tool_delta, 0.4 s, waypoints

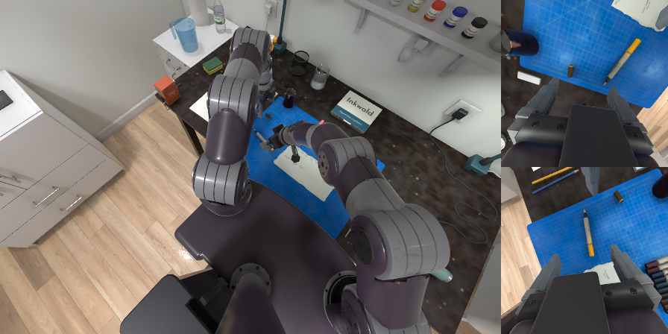R 93 771 448, -30 86 40, 80 0 61, 94. L 67 777 618, 12 99 -7, -52 0 -86, 94. Camera 895, 0 92 39, 100 0 0

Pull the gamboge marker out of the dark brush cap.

done
